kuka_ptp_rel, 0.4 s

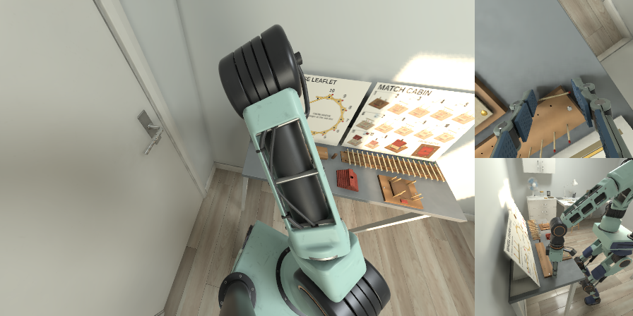R joints -62 48 -40 99 39 49 12, 463 279 36, 1 -1 -100, 13 99 -1, 54. Torso joints 327. Camera -19 168 650, 48 26 -84, 47 -88 0

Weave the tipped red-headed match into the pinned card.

PTP_REL {A1 0.03, A2 0.12, A3 0.13, A4 0.08, A5 0.13, A6 -0.23, A7 0.00}
GRIP(41.6)
